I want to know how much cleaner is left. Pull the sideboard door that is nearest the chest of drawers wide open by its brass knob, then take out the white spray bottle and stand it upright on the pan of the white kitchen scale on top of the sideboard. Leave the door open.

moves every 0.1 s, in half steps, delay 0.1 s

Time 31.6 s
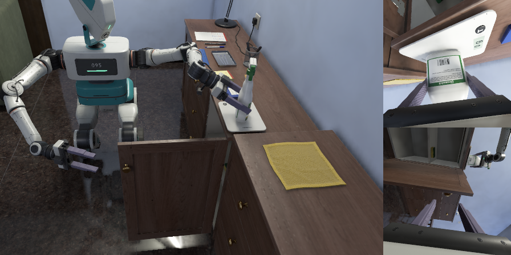C539 R416732473596500473500400500070e310694541 L575675513588545483519500598103e510659598

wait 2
L498496502
L498500502
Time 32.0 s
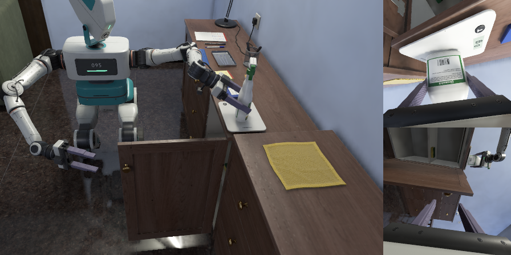C539 R416732473596500473500400500070e310694541 L575674513588545483519500598103e510658598

L498504502
L498504500
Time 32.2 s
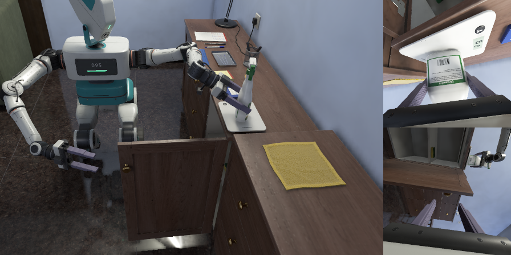C539 R416732473596500473500400500070e310694541 L575675513588545483519500598103e510659598

L498502500
L498500500
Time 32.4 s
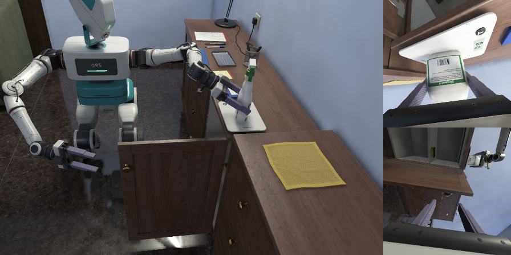C539 R416732473596500473500400500070e310694541 L575676513588545483519500598103e511659598

L498504502
L500506502500500500500
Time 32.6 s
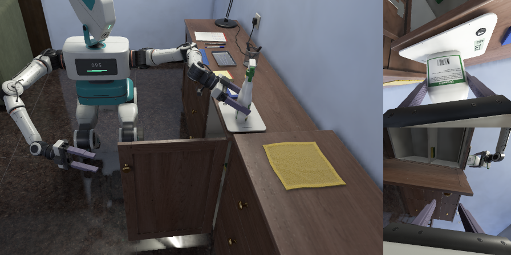C539 R416732473596500473500400500070e310694541 L575676513588544483519500598103e511659598

L500496500
L500496500
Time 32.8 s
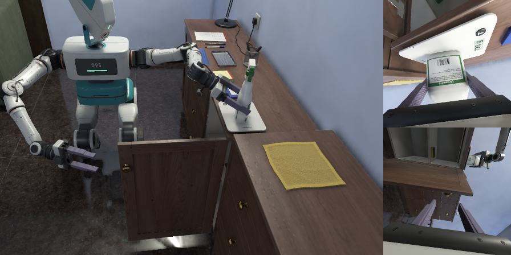C539 R416732473596500473500400500070e310694541 L575676513588544483519500598103e511659598

hold
hold
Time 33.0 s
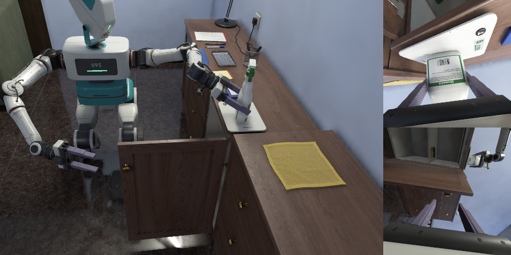C539 R416733473596500473500400500070e310694541 L575676513588545483519500598103e511659598

hold
hold
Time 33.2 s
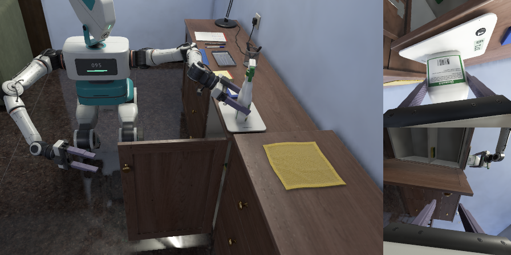C539 R416732473596500473500400500070e310694541 L575676513588545483519500598103e511659598

L500500500500500500525
hold
